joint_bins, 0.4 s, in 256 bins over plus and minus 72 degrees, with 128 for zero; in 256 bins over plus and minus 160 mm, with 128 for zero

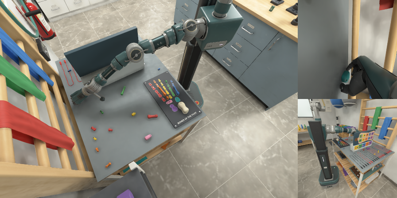R joints 62 79 -125 24 84 -18 15, 213 -945 814, -50 -52 -69, 72 -70 1, 28, tips 16 16 124, 15 76 126, 6 44 74, -10 40 66, -22 39 60. Torso joints 639. Base. Camera 781 -508 1692, -48 6 -88, 16 99 -2

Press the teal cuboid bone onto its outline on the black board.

127 128 128 127 130 128 127 50 128 132 128 128 121 128 128 128 128 128 128 128 128 128 128 128 128 128 128
